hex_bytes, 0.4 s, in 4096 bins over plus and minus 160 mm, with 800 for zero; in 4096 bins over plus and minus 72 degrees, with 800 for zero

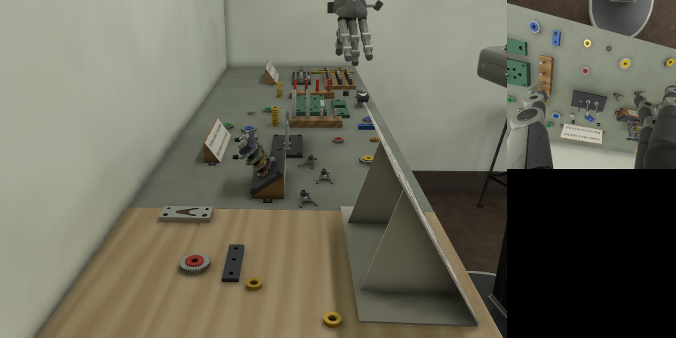R 280 254 1517, 0 100 0, 9 0 -100, 152, tips 0 -93 176, 30 123 158, 0 90 178, -30 123 158. Base. Camera 552, -1 38 92, 100 3 0

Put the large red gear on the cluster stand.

7FA807801800800800000800800800800800800800800800800800800CD688F986
